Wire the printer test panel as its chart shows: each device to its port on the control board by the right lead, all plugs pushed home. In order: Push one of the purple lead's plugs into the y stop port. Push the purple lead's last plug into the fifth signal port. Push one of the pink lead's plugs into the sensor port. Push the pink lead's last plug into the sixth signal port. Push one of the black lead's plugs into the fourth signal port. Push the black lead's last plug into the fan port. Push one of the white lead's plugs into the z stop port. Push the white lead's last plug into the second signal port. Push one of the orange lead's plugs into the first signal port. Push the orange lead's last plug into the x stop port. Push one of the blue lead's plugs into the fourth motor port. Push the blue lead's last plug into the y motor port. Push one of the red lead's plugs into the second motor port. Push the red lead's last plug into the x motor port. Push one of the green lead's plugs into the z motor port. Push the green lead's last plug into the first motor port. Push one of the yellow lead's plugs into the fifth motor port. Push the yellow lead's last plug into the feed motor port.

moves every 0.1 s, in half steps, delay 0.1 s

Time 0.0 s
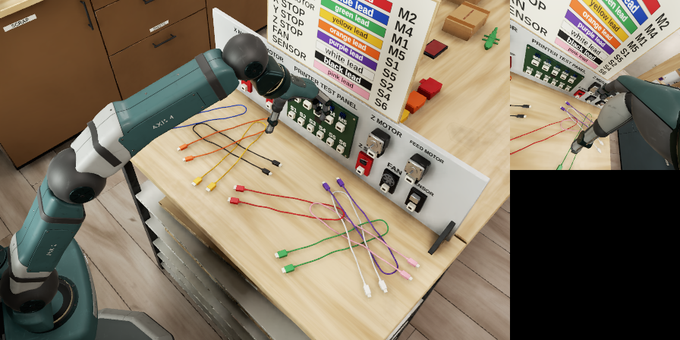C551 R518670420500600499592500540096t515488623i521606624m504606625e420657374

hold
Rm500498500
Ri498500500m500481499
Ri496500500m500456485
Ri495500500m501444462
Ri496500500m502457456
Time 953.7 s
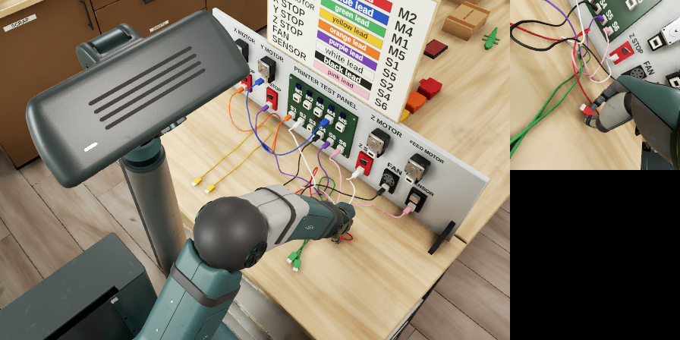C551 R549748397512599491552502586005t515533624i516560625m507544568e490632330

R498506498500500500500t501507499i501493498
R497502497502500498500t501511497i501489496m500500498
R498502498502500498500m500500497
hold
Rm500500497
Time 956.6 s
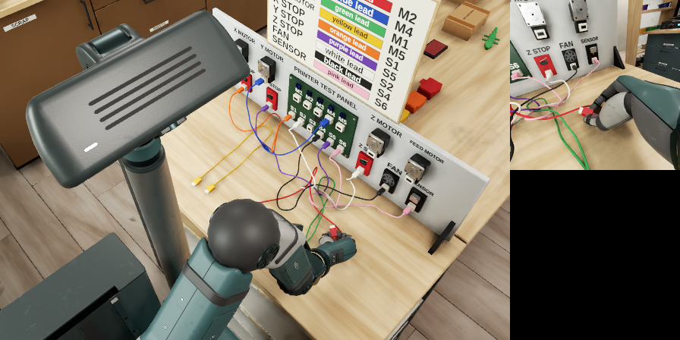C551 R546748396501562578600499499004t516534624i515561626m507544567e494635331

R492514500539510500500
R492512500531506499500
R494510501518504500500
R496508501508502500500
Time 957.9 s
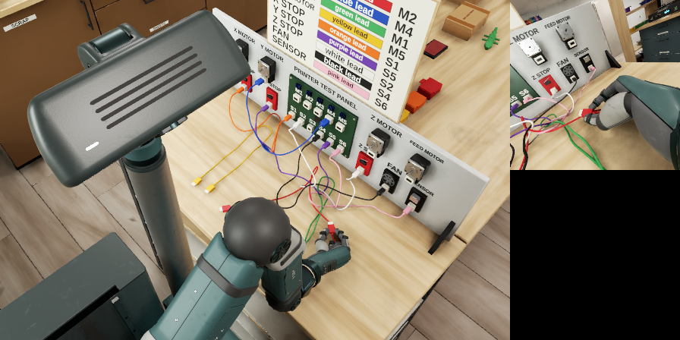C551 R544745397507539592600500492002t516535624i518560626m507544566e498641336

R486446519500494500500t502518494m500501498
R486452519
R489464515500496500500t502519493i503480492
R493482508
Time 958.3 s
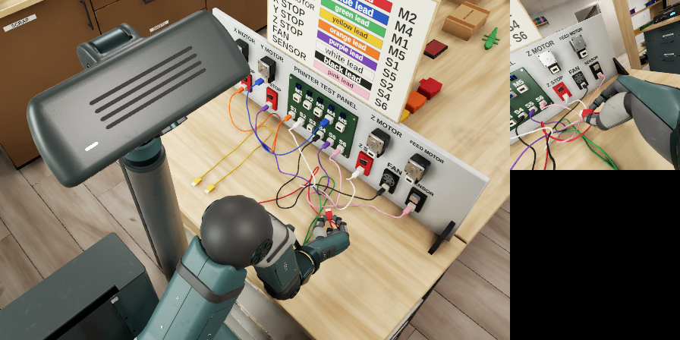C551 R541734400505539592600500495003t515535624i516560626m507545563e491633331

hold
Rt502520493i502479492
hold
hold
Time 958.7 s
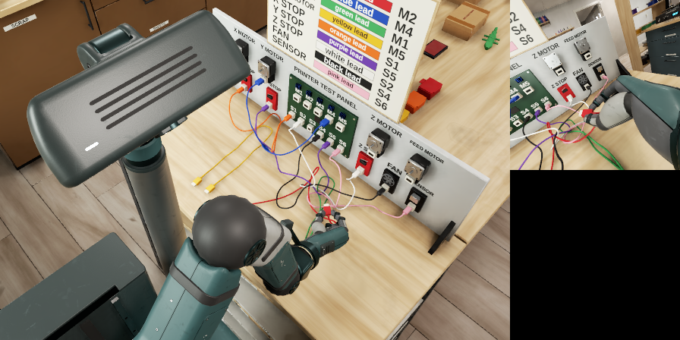C551 R541732401504539592600500496003t515535624i516560626m507545563e489632330

hold
hold
R502500500 B498500500
R502500498
B498500501
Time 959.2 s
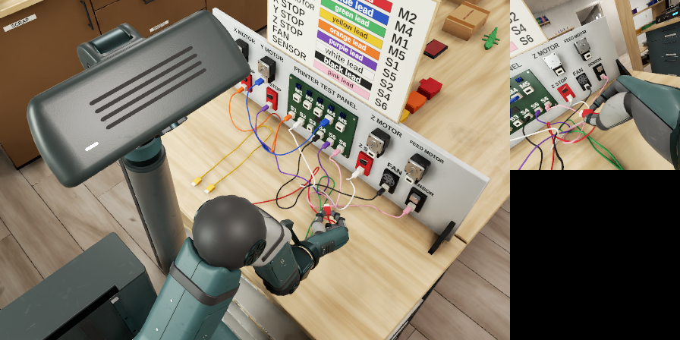C551 R541732401504539592600500496003t515535624i515560626m507545563e489632330

hold
hold
hold
hold
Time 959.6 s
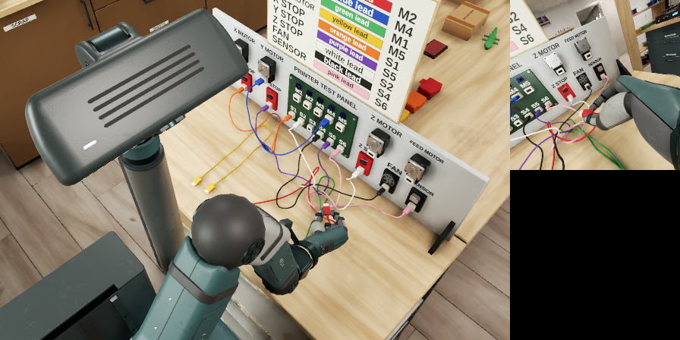C551 R540732402504539592600500496003t515535624i515560626m507545563e489632331

hold
B494500500
B482500500
B468500503
B457499507
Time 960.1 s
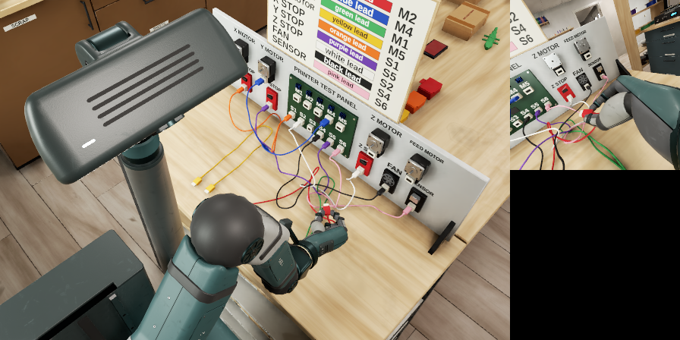C551 R540732402505539592600500494003t515535624i515560626m507545563e487632332

B447499507
B440499505
B436499505
B435499505
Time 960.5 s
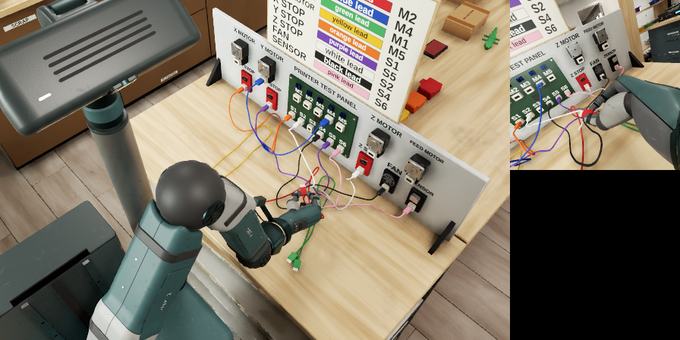C551 R525732418505539592600500495003t515535624i515560626m507545563e473632348

B438499503
B444499502
B453499502
B464499501
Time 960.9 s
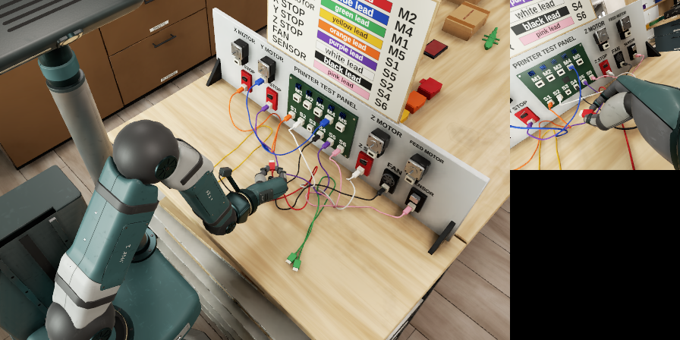C551 R506732438504539592600500496003t515535624i515560626m507545563e455632367

B478499500
hold
hold
hold
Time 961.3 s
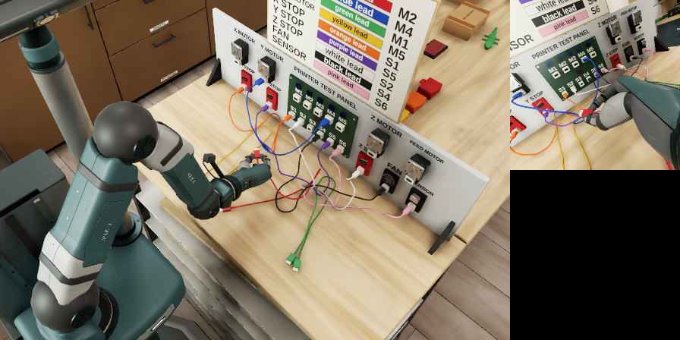C551 R498732446504539592600500496003t515535624i515560626m507545563e447632375

hold
Rt501520493
hold
hold
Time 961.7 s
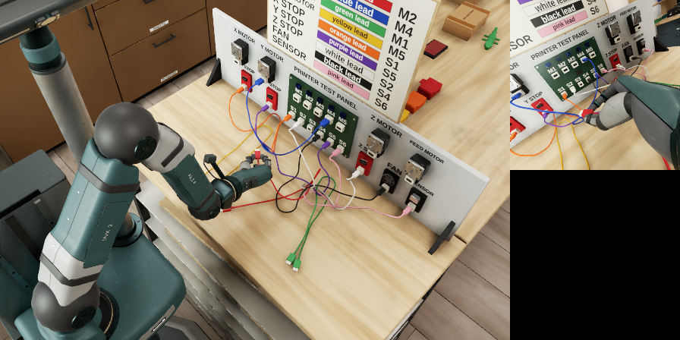C551 R498732446504539592600500496003t515535624i516560626m507545563e447632374

hold
R502500498500500500500 B500500500
R513500485500504500500
R526498470500508500500
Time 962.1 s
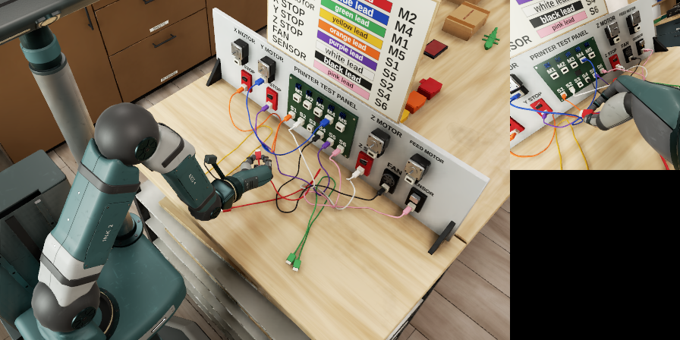C551 R499732445504539592600500496003t515534624i516559626m507545563e447632374

R546496449500514500500
R565496433500520500500
R577498420500524500500
R581498413500524500500
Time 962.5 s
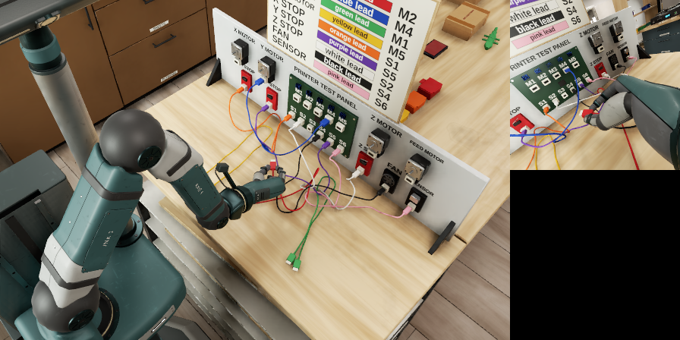C551 R510731434515539591599500484003t515534624i516559626m507545563e450631370

R585496410500526500500
R585496410500526500500
R585496410500526500500
R585496410500524500500
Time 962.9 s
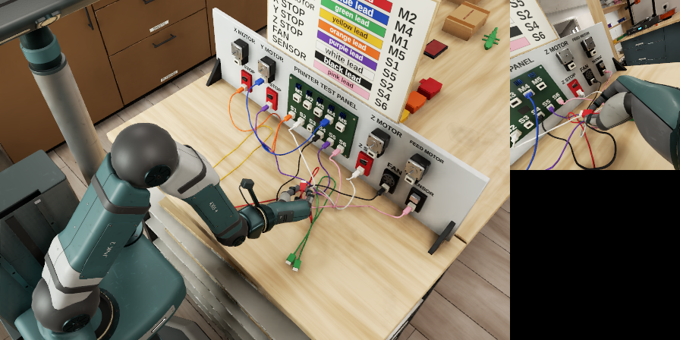C551 R528731416530539587594500467003t515534624i516559626m507545563e456631363

R581496413500522500500
R575496420500520498500
R558498436500516500500
R538498457500510500500
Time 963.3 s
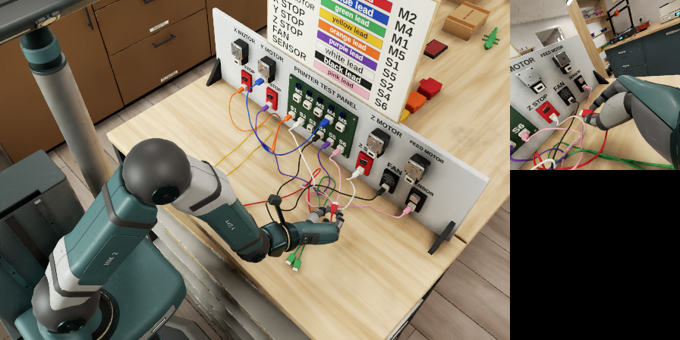C551 R545730400543539581588500453003t515534624i516559626m507545563e461632356

R519500475
hold
hold
R500498498500500500500
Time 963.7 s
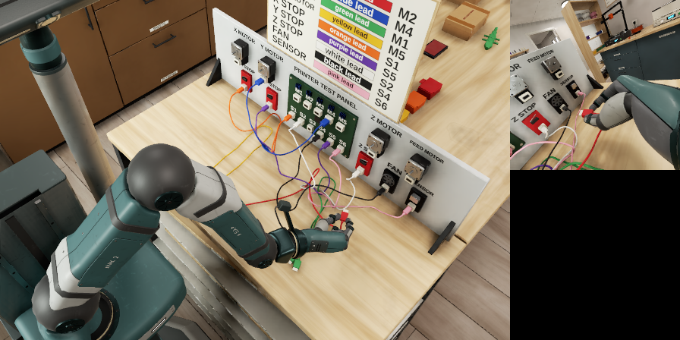C551 R548730396546539580587500450003t515534624i516559626m507545563e463633354

hold
B494500500
B483500500
B471500500
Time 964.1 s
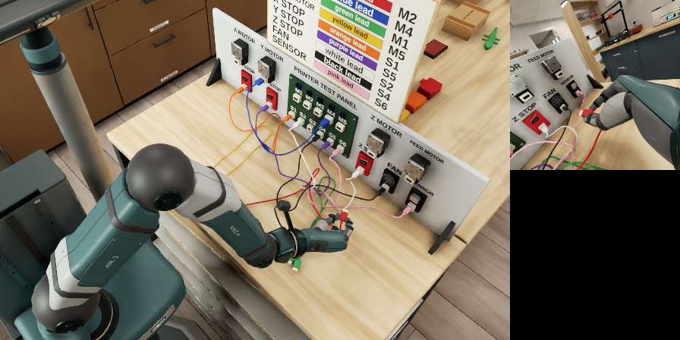C551 R548730397546539580587500450003t515534624i516559626m507545563e463633355

B460500500
B450500500
B442500500
B437500500
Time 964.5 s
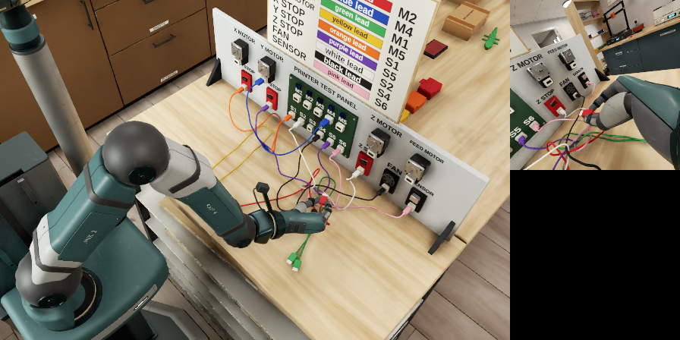C551 R535730411546539580587500450003t515534624i516559626m507545563e452633366

B434500501
B433500501
B434500501
R500500500 B438500501
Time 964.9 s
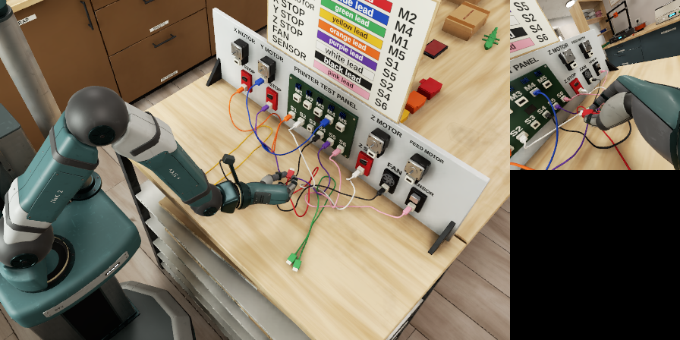C551 R515730431545539580587500451003t515534624i516559626m507545563e433633386

B444500502
B452500502
B462500501
B473500500
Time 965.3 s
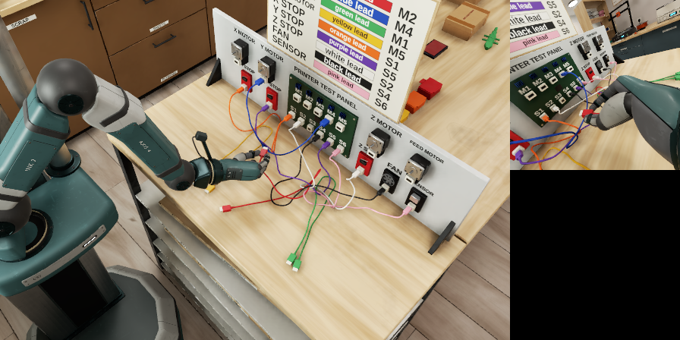C551 R499730448545539580587500451003t515534624i516559626m507545563e416633403

B485500500
hold
hold
hold
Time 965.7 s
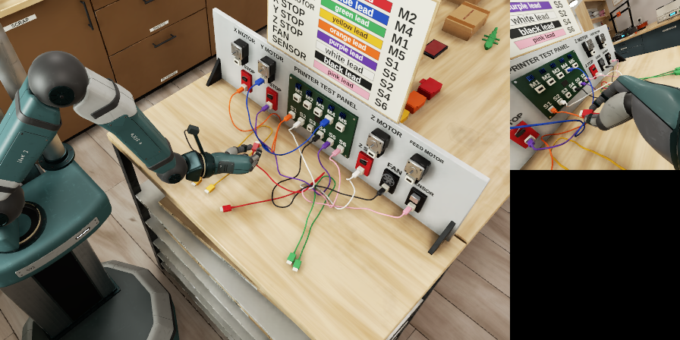C551 R496730451545539580587500451003t515534624i516559626m507545563e411633408

hold
hold
hold
hold
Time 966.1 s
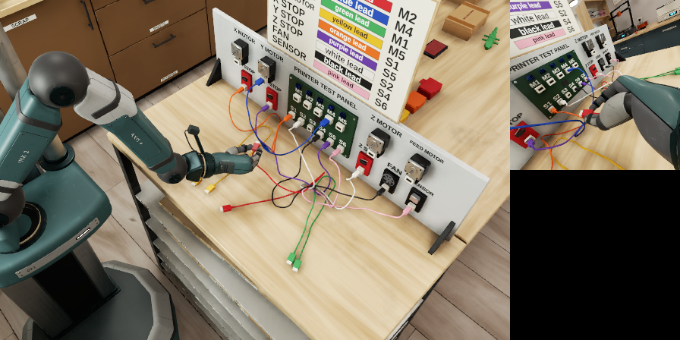C551 R496730451545539580587500451003t515534624i516559626m507545563e411633408

hold
hold
hold
hold
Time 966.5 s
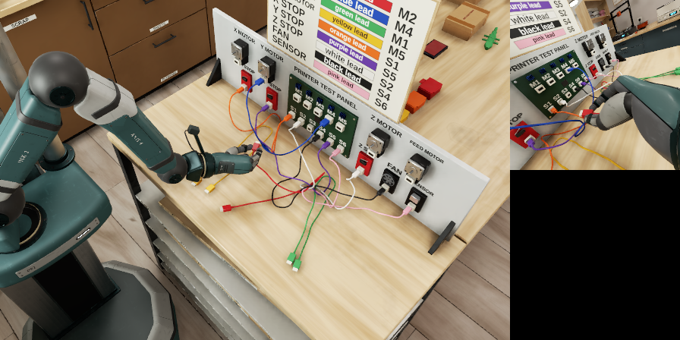C551 R496730451545539580587500451003t515534624i516559626m507545563e411633408

R500500498
hold
R503500495
R513500485500504500500
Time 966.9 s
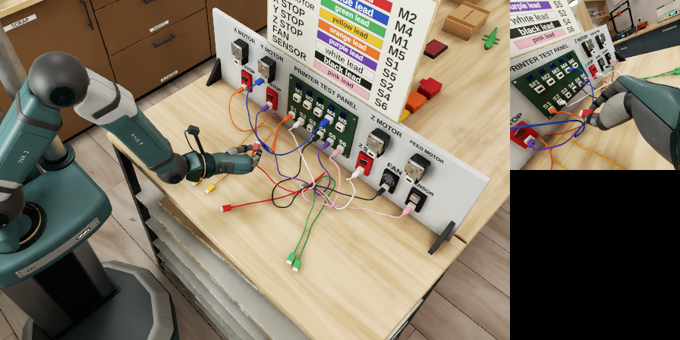C551 R496730451545539580587500451003t515534624i516559626m507545563e411633408

R526500470500508500500
R545498451500512500500
R561498433500516500500
R571500421500518500500
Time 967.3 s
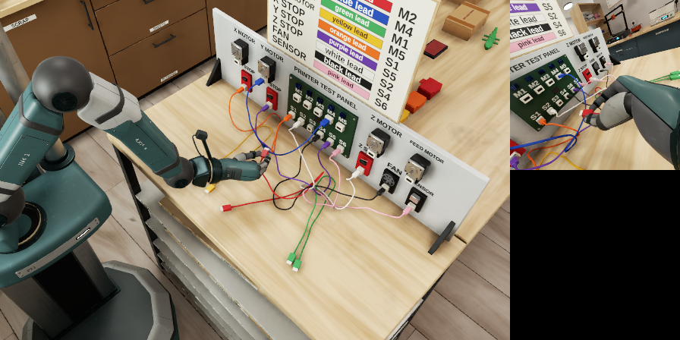C551 R503730444550539577584500446003t515534624i516559626m507545563e413634406

R576500416500518500500
R577500414500518500500
R577500412500518500500
R579500409500518500500
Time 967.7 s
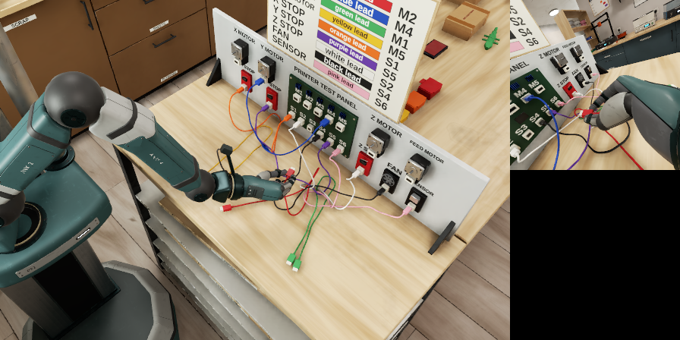C551 R517730429558539571577500437003t515534624i516559626m507545563e418637400

R579500409498516500500
R577500410498516500500
R575498412500516498500
R572498415500514498500
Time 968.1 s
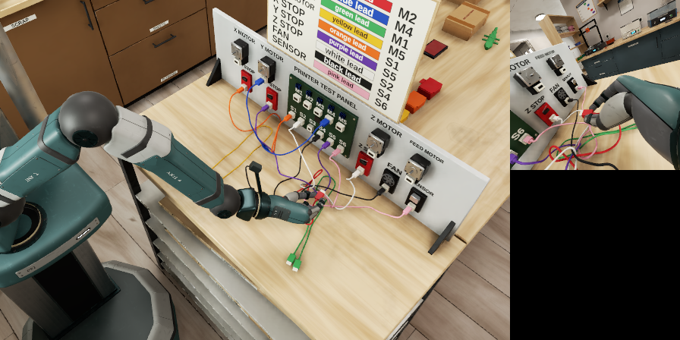C551 R536730410567539563568500427003t515534624i516559626m507545563e424643394

R563500425500512500500
R546500441500510500500
R530500461
R516498478
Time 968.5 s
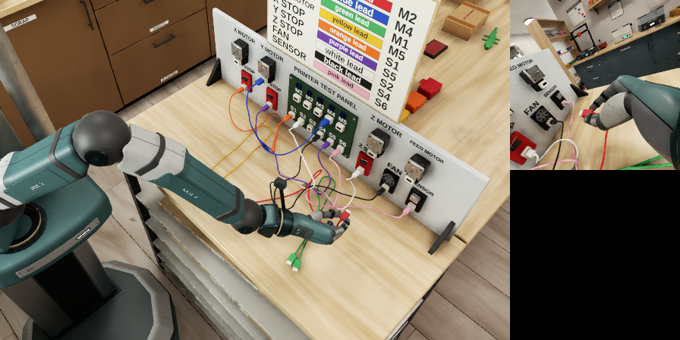C551 R548730398571539558563500423003t515534624i516559626m507545563e430649388

hold
hold
R498500498500500500500
B499500499
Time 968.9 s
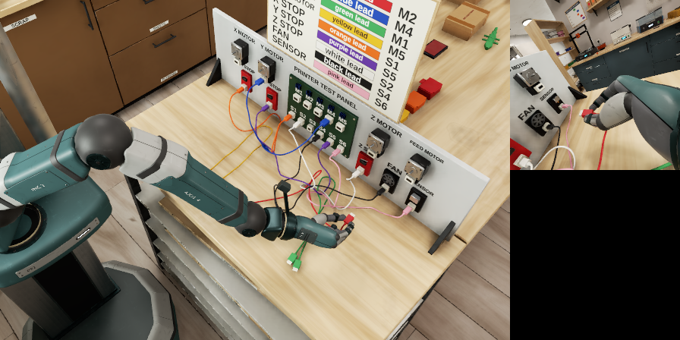C551 R550730395572539557562500422003t515534624i516559626m507545563e430651387

R500500500 B493500499
B483500499
B471500499
R497496503 B461500499
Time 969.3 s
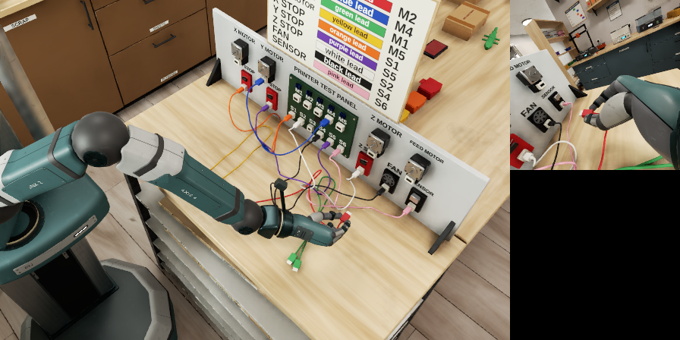C551 R548730396572539557562500422003t515534624i516559626m507545563e428651389

B451500498
B443500498
B437500497
B434500497
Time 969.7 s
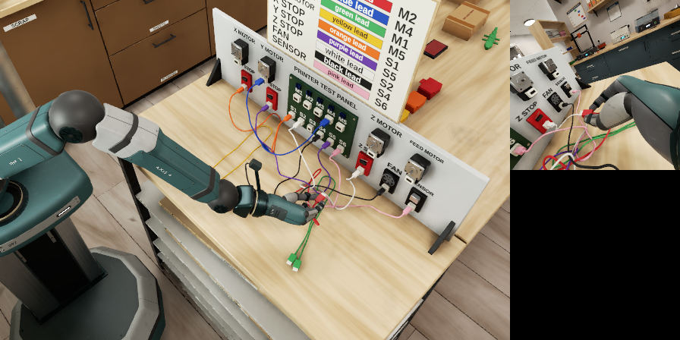C551 R532730412572539557562500421003t515534624i516559626m507545563e414651403

B432500497
B432500498
B435500498
B439500498
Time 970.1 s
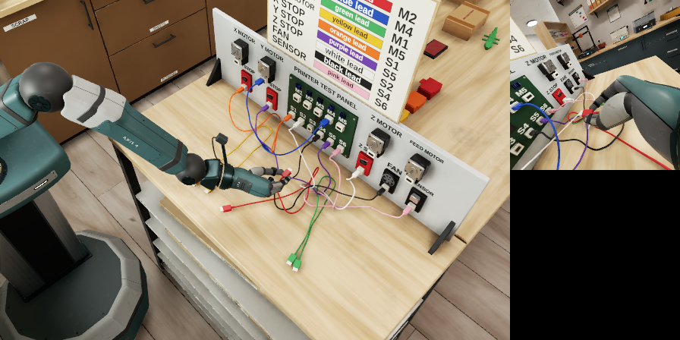C551 R514730429573539557561500421003t515534624i516559626m507545563e395651423

B446500498
B454500498
B464500498
B474500499
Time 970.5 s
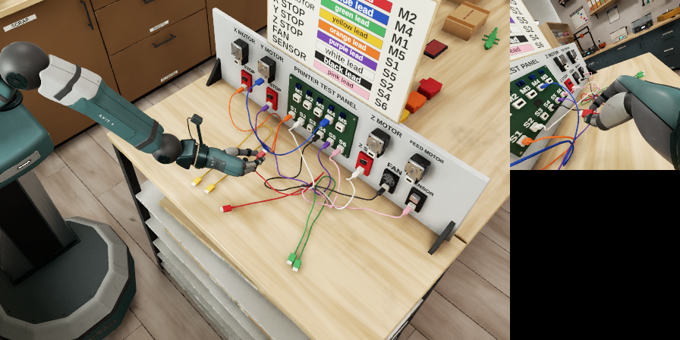C551 R497730446573539556561500421003t515534624i516560626m507545563e379651439

B486500500
hold
hold
hold
